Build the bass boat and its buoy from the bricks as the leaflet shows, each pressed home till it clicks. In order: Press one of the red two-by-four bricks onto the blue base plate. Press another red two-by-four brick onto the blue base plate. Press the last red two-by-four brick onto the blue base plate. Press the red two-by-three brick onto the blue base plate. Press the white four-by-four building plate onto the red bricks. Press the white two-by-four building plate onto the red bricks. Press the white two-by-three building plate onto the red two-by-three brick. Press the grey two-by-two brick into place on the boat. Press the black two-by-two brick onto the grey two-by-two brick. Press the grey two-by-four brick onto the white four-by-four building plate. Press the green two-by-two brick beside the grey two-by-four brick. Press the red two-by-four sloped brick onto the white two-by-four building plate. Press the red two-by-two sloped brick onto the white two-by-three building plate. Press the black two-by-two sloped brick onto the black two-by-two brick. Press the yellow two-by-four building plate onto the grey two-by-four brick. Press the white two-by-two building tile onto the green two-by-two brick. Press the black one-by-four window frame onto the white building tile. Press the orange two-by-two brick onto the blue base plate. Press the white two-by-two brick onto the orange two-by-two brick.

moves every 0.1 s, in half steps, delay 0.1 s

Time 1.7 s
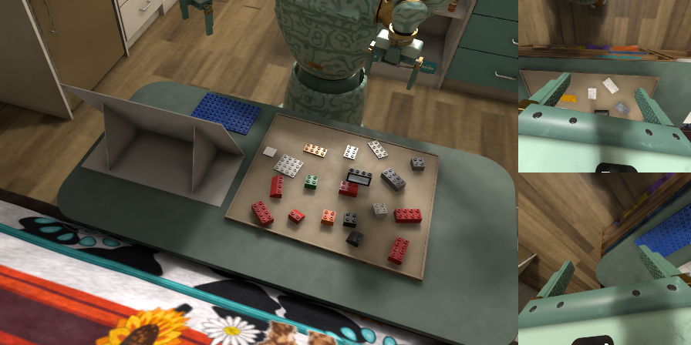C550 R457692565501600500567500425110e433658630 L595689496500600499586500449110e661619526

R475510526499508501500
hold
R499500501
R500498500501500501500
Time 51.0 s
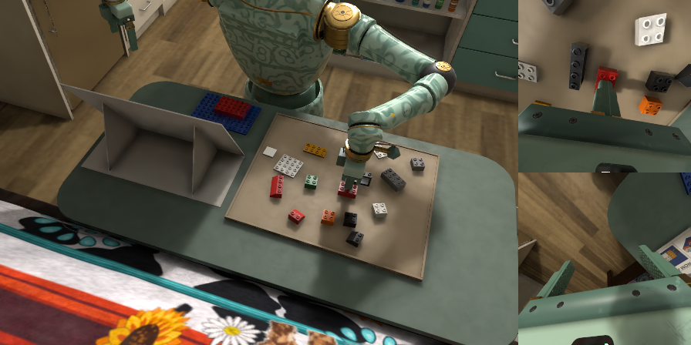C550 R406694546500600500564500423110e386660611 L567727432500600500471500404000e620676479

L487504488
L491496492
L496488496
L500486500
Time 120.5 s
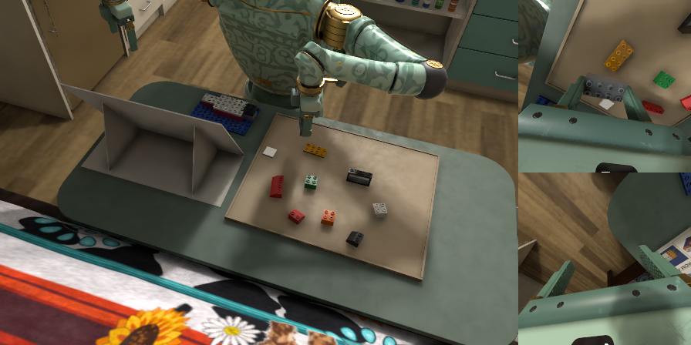C550 R406694545500600500564500423110e386660611 L535714478500600499499499400062e605668468

L413500564501520501500
L414500567501522501500
L415500568501520501500
L415500568501520501500
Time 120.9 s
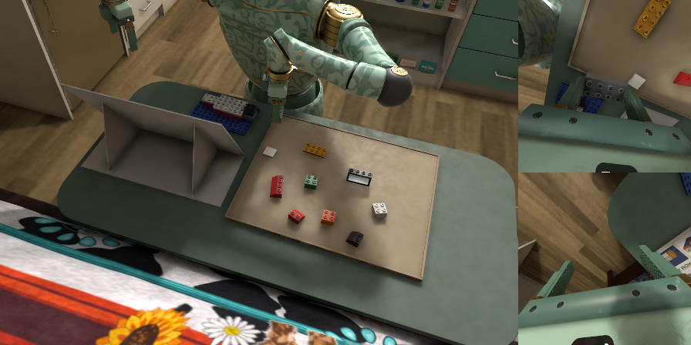C550 R406694545500600500564500423110e386660611 L516714492500600500484500401062e579664459

L416502567501520501500
L421508568500520503500
L426514565500520503500e386512512
L444522549501518501500
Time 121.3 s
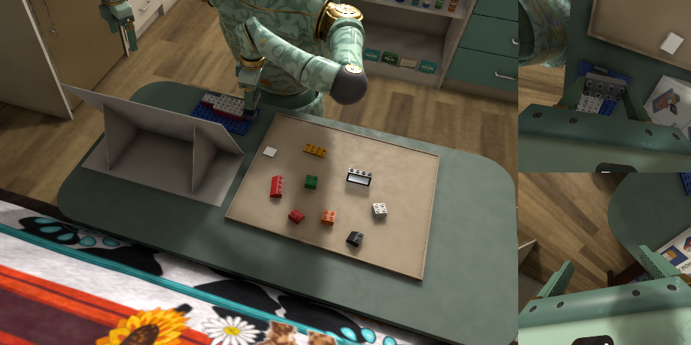C550 R406694545500600500564500423110e386660611 L499715506500600500469500405062e553664459

L465526530501516501500
L485518516
hold
hold
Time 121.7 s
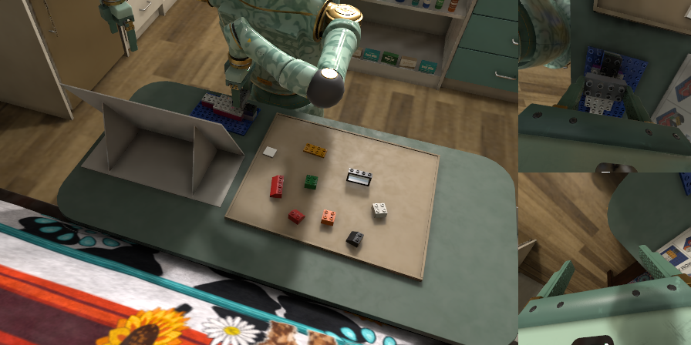C550 R406694545500600500564500423110e386660611 L494719510500600500463500407062e546667460

hold
L499506499500502500500
L496512496501504501500
L497518497
L500522500
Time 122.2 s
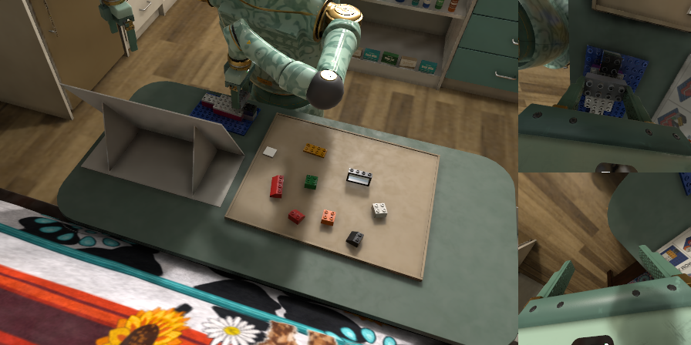C550 R406694545500600500564500423110e386660611 L493721510499600501461501408062e546670460

L501518501
L501510501
L503506500
L503506500
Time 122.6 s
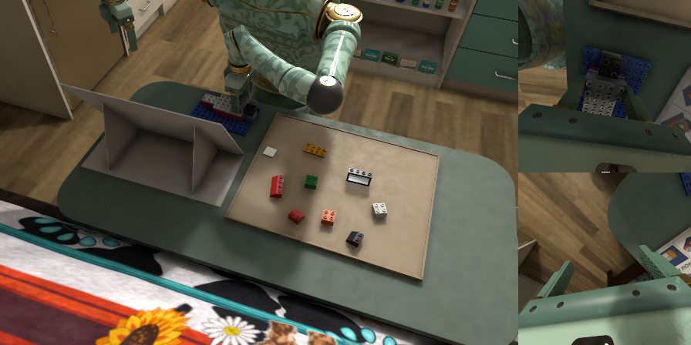C550 R406694545500600500564500423110e386660611 L493724510499600501461500408062e547673460

L500504500
hold
hold
L500510500501500499500
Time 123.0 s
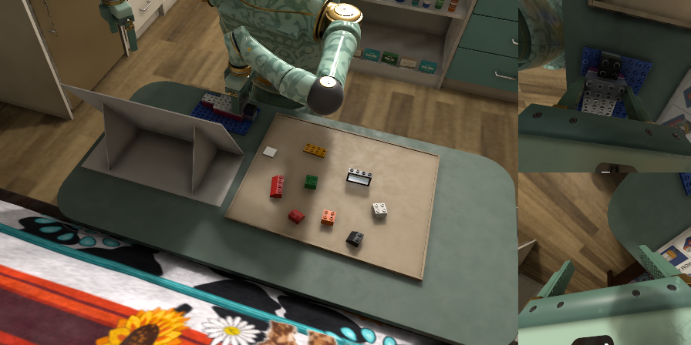C550 R406694545500600500564500423110e386660611 L493725510499600501461500408062e547673460

L500518500
L500524500
L500524500
L500524500
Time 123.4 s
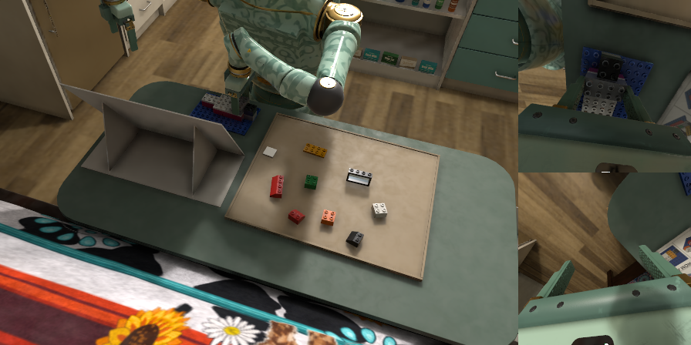C550 R406694546500600500564500423110e386660611 L493726510499600501461501408062e547674460

L500522500
L500512500
L500504500
L500502500e500510500
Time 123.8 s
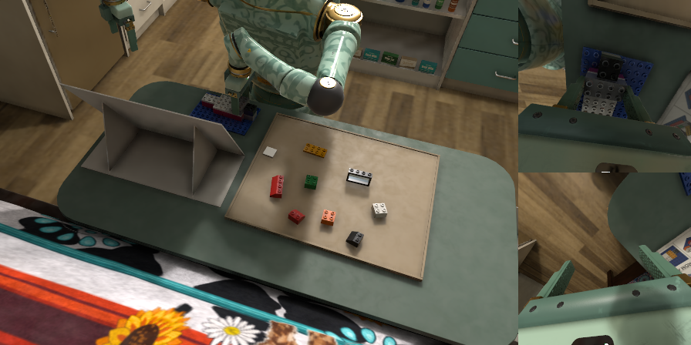C550 R406694545500600500564500423110e386660611 L493726509499600501461501408062e547673460

Le500510500
L501502501
hold
L501502501501500499512
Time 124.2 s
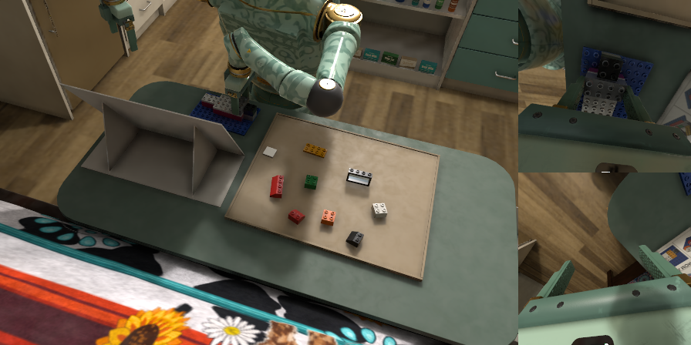C550 R406694545500600500564500423110e386660611 L493726509499600501461501408062e547674460

hold
L500496500
L503472497
L510450487500500500474
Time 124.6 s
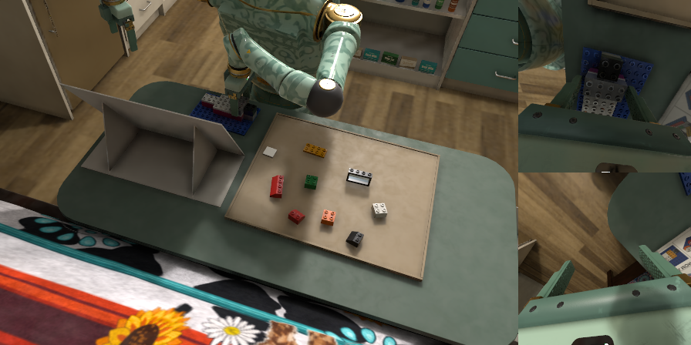C550 R406694545500600500564500423110e386660611 L494724509500600502461502408074e547672460

L529448461500498500500
L548460435500496500500
L559478418500494500500e603500491
L564494414499494499500e609516497
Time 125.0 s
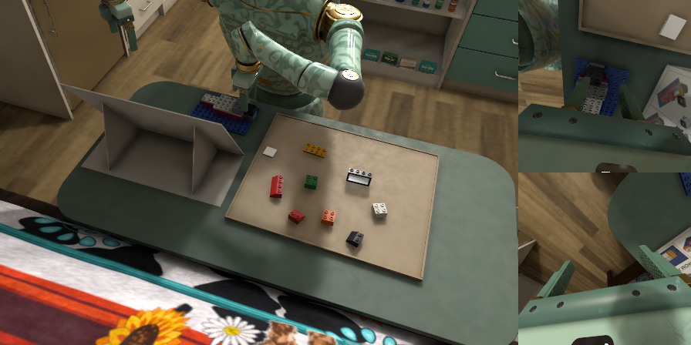C550 R406694545500600500564500423110e386660611 L503715497499600502463501407048e564667458

L565502413499494499500
L565506413500494500500
L563508411
L563508411499496499500
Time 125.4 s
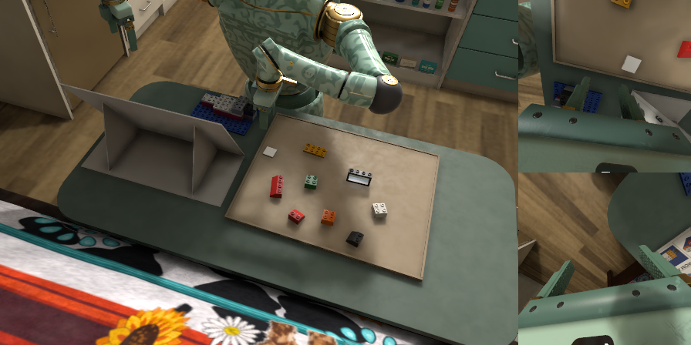C550 R406694545500600500564500423110e386660611 L517716477499600502467501406048e587671460

L563508411499494499500
L565508410499494499500
L563508408497494500500
L562510410497494500500
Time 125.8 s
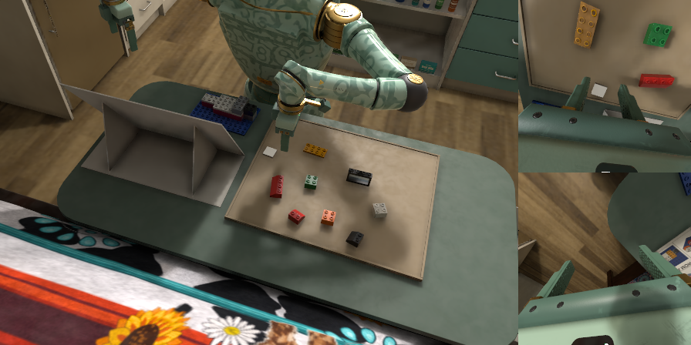C550 R406694545500600500564500423110e386660611 L531718458499600501471501404048e602674466

L561514414499494499500
L559516418499494499500
L546522438
L529526458496496499500
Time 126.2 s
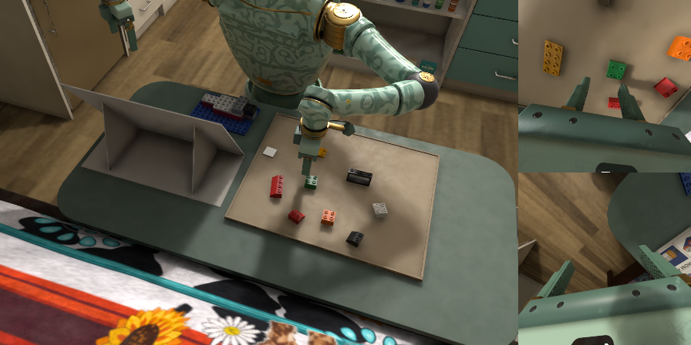C550 R406694545500600500564500423110e386660611 L543721441499600501475501403048e608676470

L514518480
hold
hold
hold
L497510500
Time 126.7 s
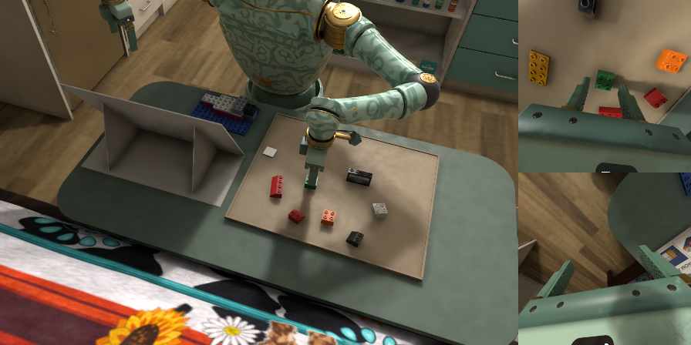C550 R406694545500600500564500423110e386660611 L544724439500600500476500403048e609677470

L494522500
L496530501
L499530501
L500524500
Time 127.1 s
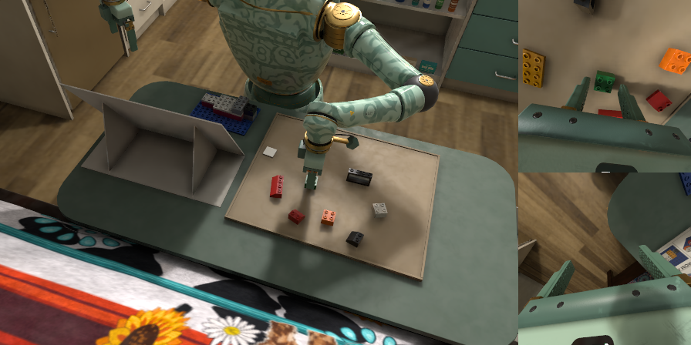C550 R406694545500600500564500423110e386660611 L544729439500600500476500403048e609680470

L500514500
L499506501
hold
L501500501
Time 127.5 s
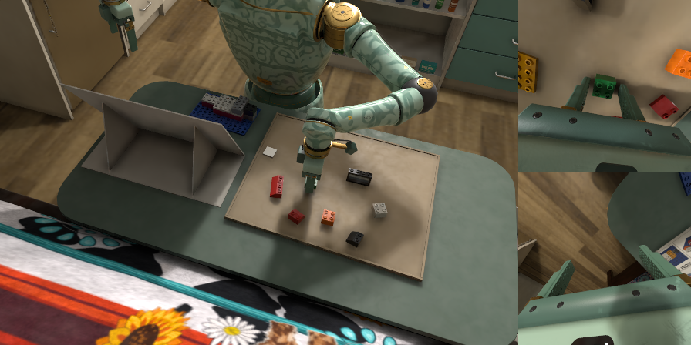C550 R406694545500600500564500423110e386660611 L543732438500600500476500403048e608680470

L501498501500500500460
L501498501500498500460
L500498500500500500460
hold
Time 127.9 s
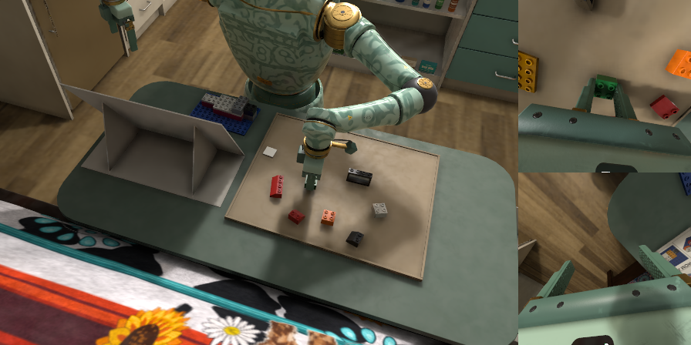C550 R406694545500600500564500423110e386660611 L543732438500600500476500403030e608680470

hold
hold
L495476511
L485456524500502500500
L470450546500504500500
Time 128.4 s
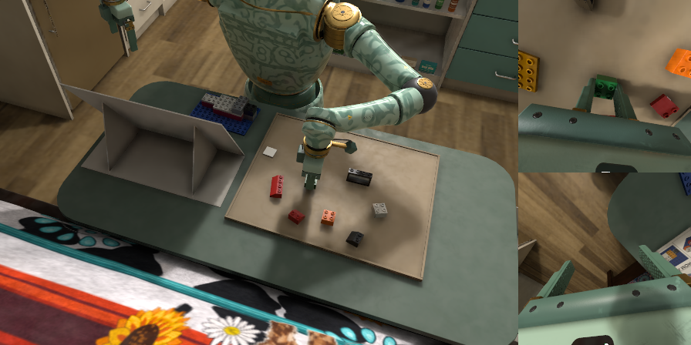C550 R406694545500600500564500423110e386660611 L542729440500600500476500403030e608679470

L455458567
L445470580500504500500
L441480585503506500500
L441486587503506500500
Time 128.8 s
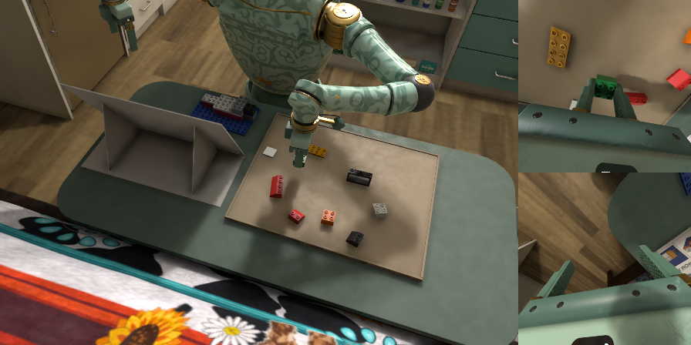C550 R406694545500600500564500423110e386660611 L532721454500600499473499404030e601676466

L441486587
L441486587500504500500
L439488586500506500500
L439488586501506501500
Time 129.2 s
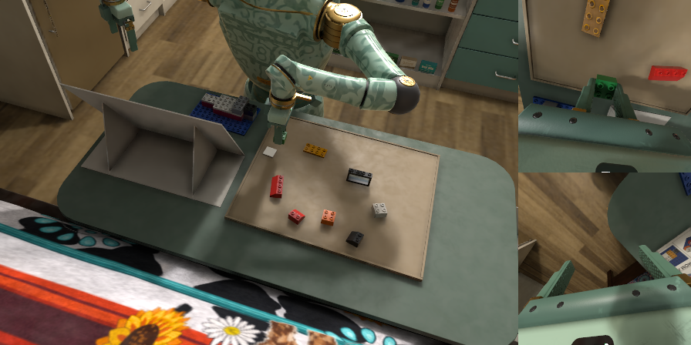C550 R406694545500600500564500423110e386660611 L519718473500600499469499405030e587672460

L441488587501504501500
L441488587501504501500e399486489
L439488586501506501500
L439490586501506501500
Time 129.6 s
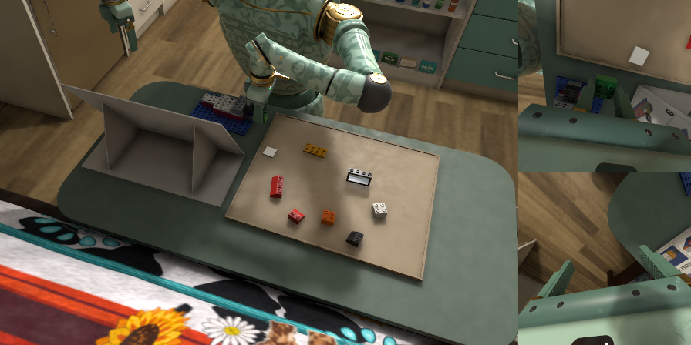C550 R406694545500600500564500423110e386660611 L506715491500600499466499406030e566668458

L439490586500504500500
L439496583500504500500
L445504577501504501500
L457514559501504501500e428514520
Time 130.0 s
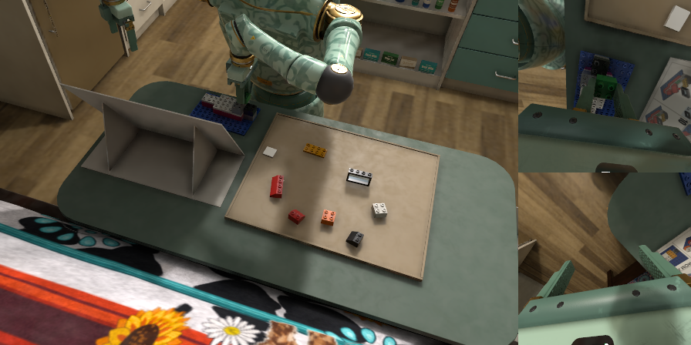C550 R406694545500600500564500423110e386660611 L493714509501600499462499407030e543662462

L474520539501504501500e454526514
L488514519e480516506
hold
hold
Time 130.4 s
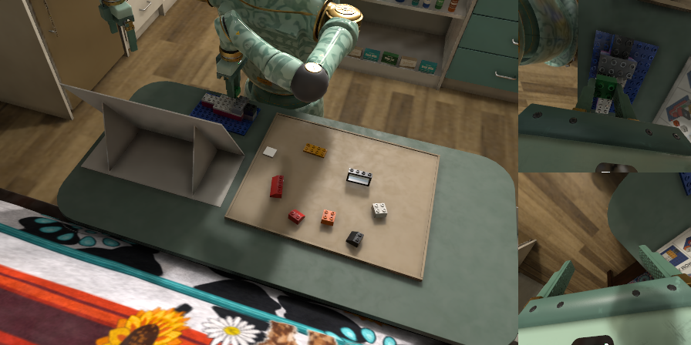C550 R406694545500600500564500423110e386660611 L488717516500600500460500408030e537665464

hold
L497506503501500501500
L497512506
L499518504
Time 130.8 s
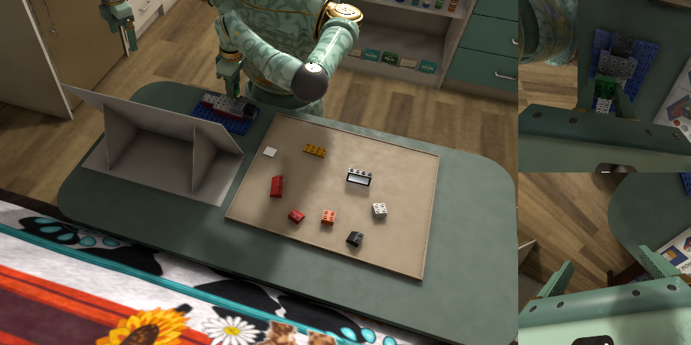C550 R406694545500600500564500423110e386660611 L487718516500600501460500408030e537667464

L500520503
L501520501501502501500
L503518500
L503516500
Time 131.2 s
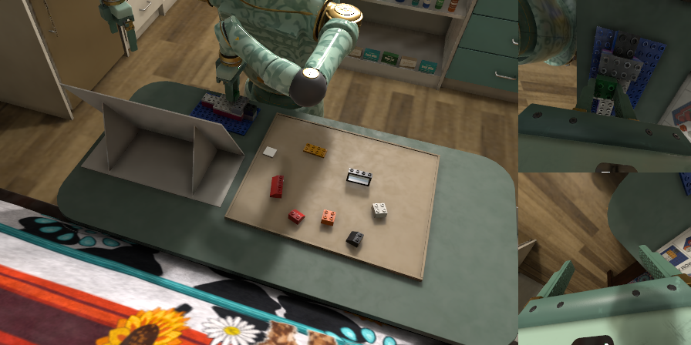C550 R406694545500600500564500423110e386660611 L487723517499600501460501408030e537671463

L501512501
L501506501
hold
hold
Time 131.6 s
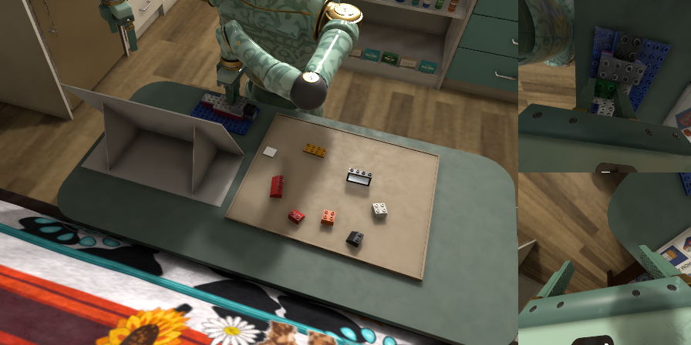C550 R406694545500600500564500423110e386660611 L487725517499600501460500409030e537672463

L501500499500498500500
L501500499500496500500
L501500499
L501502499
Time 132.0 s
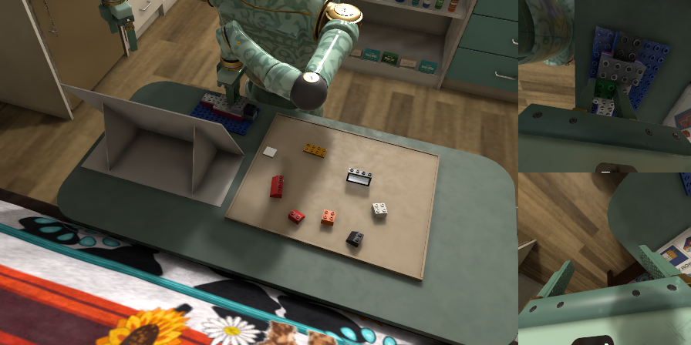C550 R406694545500600500564500423110e386660611 L487725516499600501461501408030e537672463

hold
hold
L500508500
L500514500499500499500
L500514500
